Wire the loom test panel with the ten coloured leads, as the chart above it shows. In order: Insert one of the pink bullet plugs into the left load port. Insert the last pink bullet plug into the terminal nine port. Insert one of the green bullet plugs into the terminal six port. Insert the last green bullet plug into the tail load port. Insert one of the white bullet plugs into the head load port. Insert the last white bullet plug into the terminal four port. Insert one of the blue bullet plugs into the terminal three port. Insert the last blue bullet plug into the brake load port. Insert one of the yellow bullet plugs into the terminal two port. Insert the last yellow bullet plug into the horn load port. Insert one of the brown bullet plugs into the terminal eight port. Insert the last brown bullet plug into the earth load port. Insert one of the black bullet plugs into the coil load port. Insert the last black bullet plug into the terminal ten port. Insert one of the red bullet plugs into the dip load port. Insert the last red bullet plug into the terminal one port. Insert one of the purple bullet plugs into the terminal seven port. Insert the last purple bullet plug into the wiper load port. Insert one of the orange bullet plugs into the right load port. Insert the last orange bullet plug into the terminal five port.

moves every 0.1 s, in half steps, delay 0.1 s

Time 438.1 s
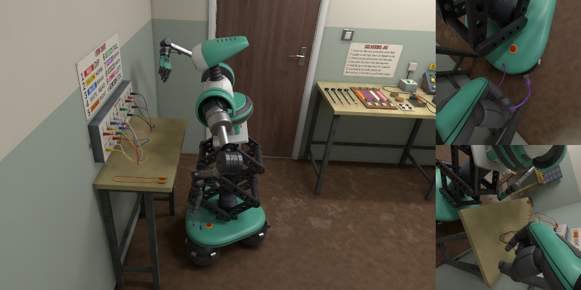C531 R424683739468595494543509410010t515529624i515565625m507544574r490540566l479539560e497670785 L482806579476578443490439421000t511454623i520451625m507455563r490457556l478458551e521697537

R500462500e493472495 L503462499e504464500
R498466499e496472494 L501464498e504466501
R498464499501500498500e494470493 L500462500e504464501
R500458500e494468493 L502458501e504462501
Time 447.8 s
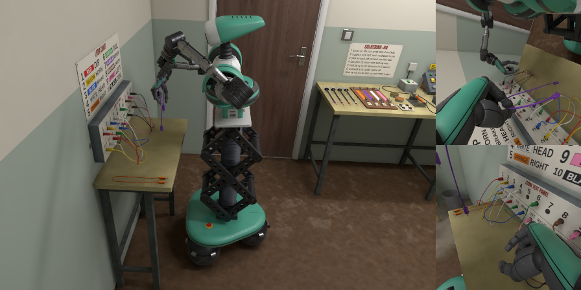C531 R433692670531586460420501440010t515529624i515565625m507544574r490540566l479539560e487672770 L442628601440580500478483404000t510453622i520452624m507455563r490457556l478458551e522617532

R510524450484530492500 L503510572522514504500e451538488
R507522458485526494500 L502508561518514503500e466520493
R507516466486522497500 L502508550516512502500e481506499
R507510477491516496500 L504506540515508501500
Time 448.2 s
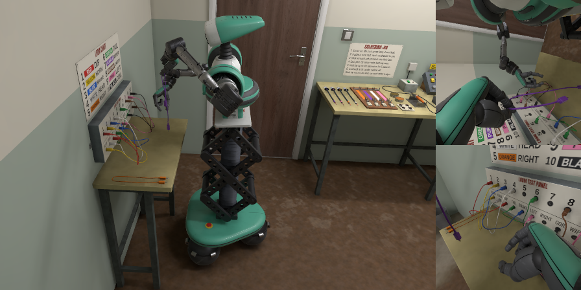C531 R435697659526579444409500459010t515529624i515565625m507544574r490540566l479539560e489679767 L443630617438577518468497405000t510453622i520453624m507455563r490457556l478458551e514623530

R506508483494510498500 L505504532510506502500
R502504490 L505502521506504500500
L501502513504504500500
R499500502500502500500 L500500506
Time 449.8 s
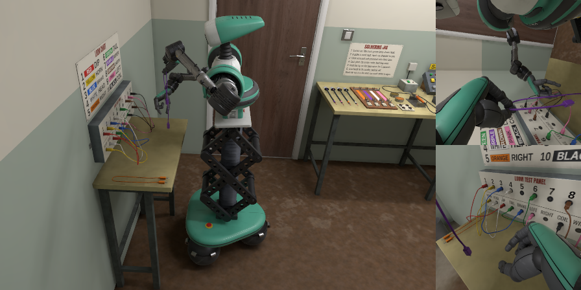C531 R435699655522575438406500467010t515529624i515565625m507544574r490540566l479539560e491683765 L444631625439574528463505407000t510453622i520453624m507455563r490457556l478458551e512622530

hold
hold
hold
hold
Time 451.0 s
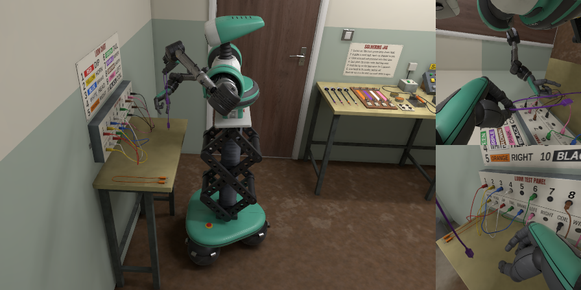C531 R435699655522575438406500467010t515529624i515565625m507544574r490540566l479539560e491683765 L444631625439574528463505407000t510453622i520453624m507455563r490457556l478458551e512622530

R512522445496480500500
R515524433494476498500
R517520438496480499500
R516512453497488501500
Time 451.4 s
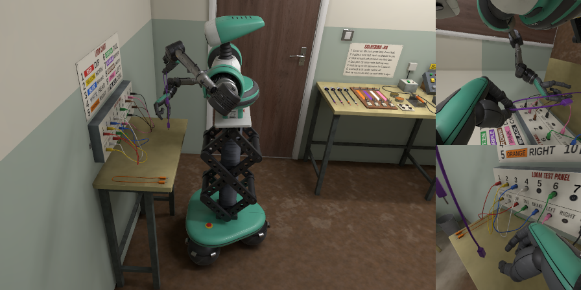C531 R438703644530573439411499454010t515529624i515565625m507544574r490540566l479539560e486688758 L444631625439574528463505407000t510453622i520453624m507455563r490457556l478458551e512622530

R514504469
R512498479498498499500
R509498488
hold
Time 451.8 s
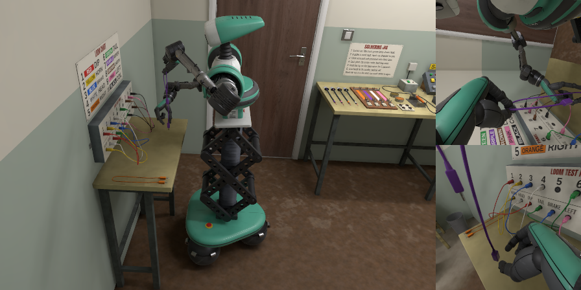C531 R442705636534572440414498449010t515529624i515565625m507544574r490540566l479539560e484691752 L444631625439574528463505407000t510453622i520453624m507455563r490457556l478458551e512622530

hold
hold
R508496495502500501500
R512494490504500501500
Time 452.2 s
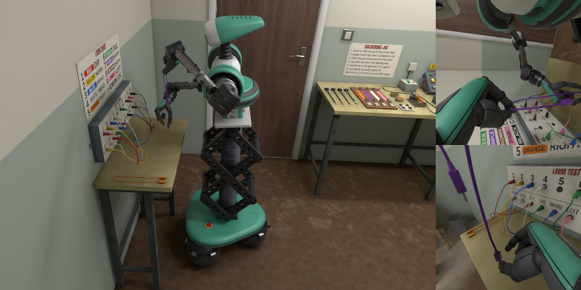C531 R442705636534572440414498449010t515529624i515565625m507544574r490540566l479539560e484692752 L444631625439574528463505407000t510453622i520453624m507455563r490457556l478458551e512622530

R511496489
R508498490
R505500491
R504500495
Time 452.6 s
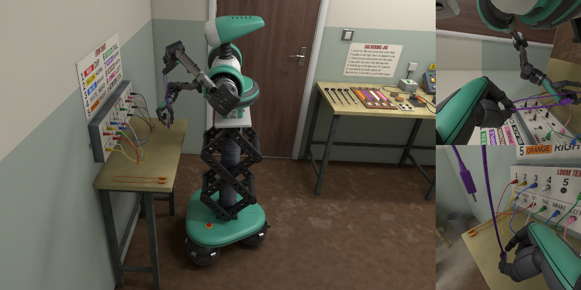C531 R444704634534574441414498449010t515529624i515565625m507544574r490540566l479539560e483692750 L444631625439574528463505407000t510453622i520453624m507455563r490457556l478458551e512622530

hold
hold
Rt500503500i500498500
Rt500505500i501496500
hold
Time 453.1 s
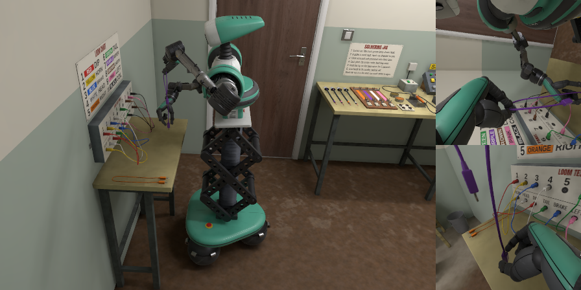C531 R445704633534574441414499449008t515530624i515564625m507544574r490540566l479539560e483693750 L444631625439574528463505407000t510453622i520453624m507455563r490457556l478458551e512622530

Rt499505500i500496500
Rt500504500i500496500
R501498498t500504500i500496500
Rt500501500i500499500
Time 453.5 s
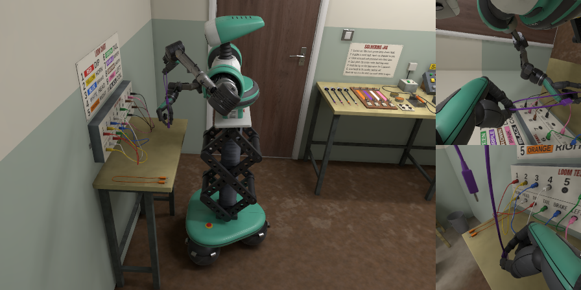C531 R445704633534574441414499449002t515535625i516560625m507544574r490540566l479539560e483693750 L444631625439574528463505407000t510453622i520453624m507455563r490457556l478458551e512622530

Rt501511496i502490496m500500499r500500499l500500499
R500500500t502521491i503480491m500500497r500500497l500500497
Rt503528487i505474487
Ri505475489m500500497r500500497
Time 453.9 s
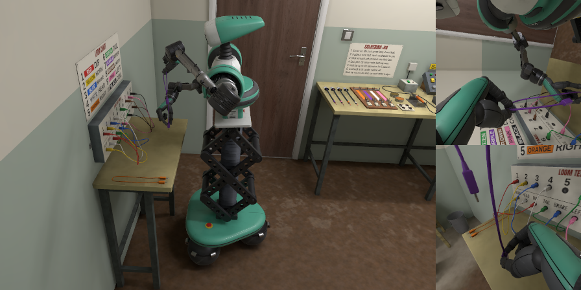C531 R445704633534574441414499449000t515537624i516558625m507544572r490540564l479539558e483693749 L444631625439574528463505407000t510453622i520453624m507455563r490457556l478458551e512622530

Ri505475488m500500497r500500497l501501498
Rm500500497l501501498
Rt504525489m500500497r500500497l501501498
Rm500500497r500501497l500500498
hold
Rm500500497r500501497l500500498
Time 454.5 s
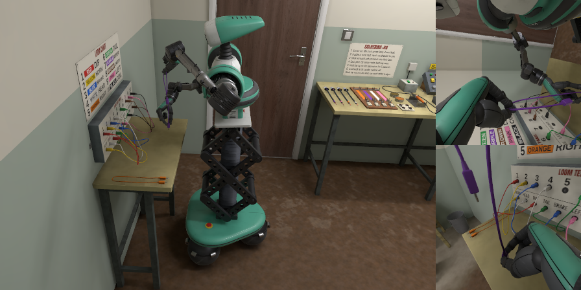C531 R445704633534574441414499449000t515538624i516558625m507544568r490541560l479540554e483693749 L444631625439574528463505407000t510453622i520453624m507455563r490457556l478458551e512622530

R499498502502498501500
R497494507507494503500m500500497r500501498l500501498 L500502500
R492490514512488507500 L498504499
R488486521517482513500 L497508497500502500500
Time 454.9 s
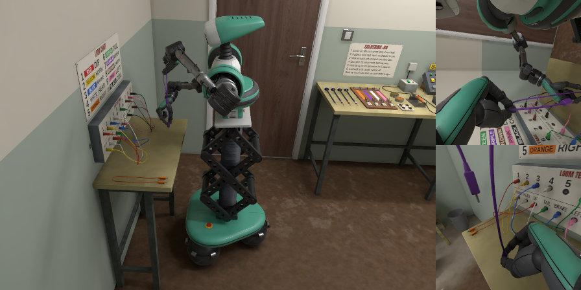C531 R444703634534576445416499446000t515538624i516558625m507544564r490542557l478541552e482692750 L444631625439574528463505407000t510453622i520453624m507455563r490457556l478458551e512623530

R484484526521478517500 L495512496
R482482530523476517500 L493518495499502497500
R484480530523476519500 L493520495499504497500
R487480529521476523500 L493524495499504497500
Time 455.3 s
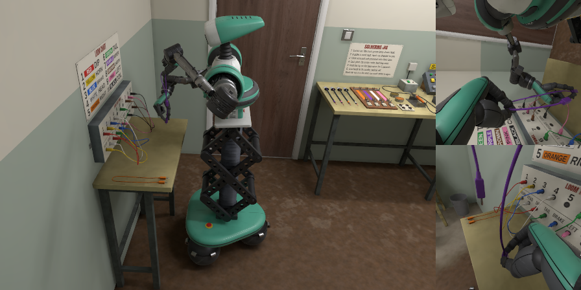C531 R441700641532587463426499433000t515538624i516558625m507544563r490542556l478541551e475685751 L442635624440575529461505408000t510453622i520453624m507455563r490457556l478458551e510625530

R488482525519476522500 L491526495498504499500
R487482523517476523500 L491528495496504499500e494510498
R488482521516476525500 L490530492497504497500
R488484519516476525500 L491532495497504497500e479532498
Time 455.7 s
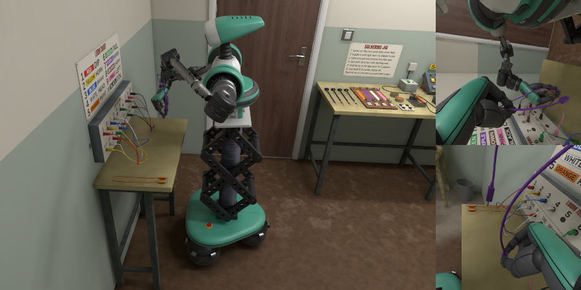C531 R437697647521596480439497420000t515538624i516558625m507544563r490542556l478541551e470679752 L441641623442576530458504409000t510452622i520454624m507455563r490457556l478458551e508629529

R488484519513476527500 L491534496496504499500e467552498
R489484517511476528500e496488505 L489536494496504499500e472556500
R490486515511476528500e496482516 L489536494494502498500e484540502
R490486515508476529500e498476516 L491536495494502500500e493522502
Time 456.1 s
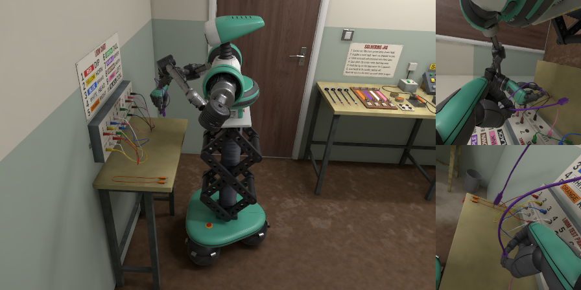C531 R434694651504600492456494410000t515538624i516558625m507544563r490542556l478541551e467675753 L438648622445578530456503410000t510452622i520454624m507455563r490457556l478458551e503639529

R489484517506476530500 L493534497496502500500e492520503
R490486515506478530500 L493534497496502499500e488534504
R488486515503478531500 L493532497494502500500e483540506
R485488516503480531500 L493530497494502500500e485538507
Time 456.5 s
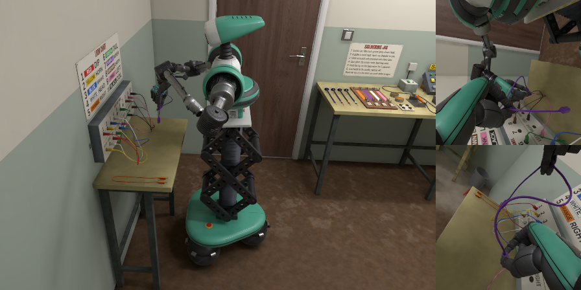C531 R431691655482598495474491404000t515538624i516558625m507544563r490542556l478541551e468671757 L436656621445579528455500411000t510452622i520454624m507455563r490457556l478458551e501645529

R482488514504482534500 L494528498496502500500e494524504
R479492511506484534500 L496526499496500500500
R476494508506486534500 L496524499496500500500
R468496505508490535500 L496518499496500500500
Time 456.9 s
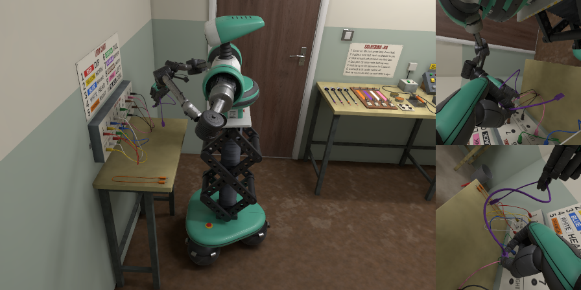C531 R426688658459591495490490401000t515538624i516558625m507544563r490542556l478541551e470669761 L435662621446580525454497411000t510452622i520454624m507455563r490457556l478458551e499650530

R463500501510494536500 L496516499
R456502496509498538500 L496510499497500501500
R448504495510500536500 L498506499
R433506496511500534500
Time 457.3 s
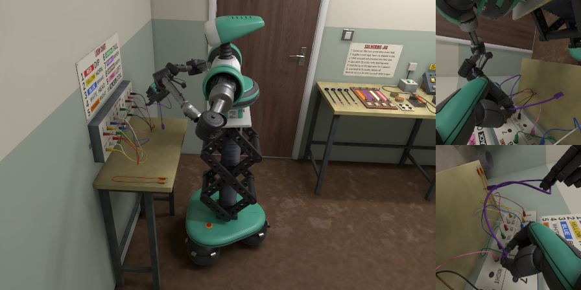C531 R416688658437577498496495400000t515538624i516558625m507544563r490542556l478541551e471669761 L434665620445580524454494412000t510452622i520454624m507455563r490457556l478458551e499651530

R418504497510500530500
R419504499506500517500
R430502503
R449502504
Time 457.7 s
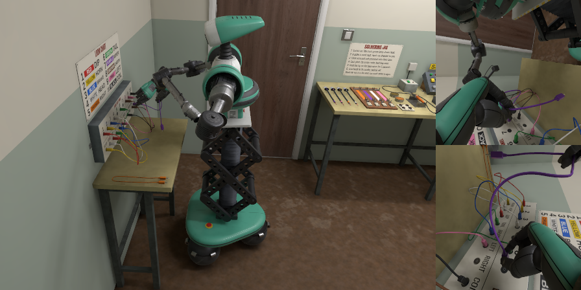C531 R399689657425566503497500400000t515538624i516558625m507544563r490542556l478541551e467670757 L434666620445580523454494412000t510452622i520454624m507455563r490457556l478458551e499651530

R464500504
R483500500
hold
R500500500 L500500500
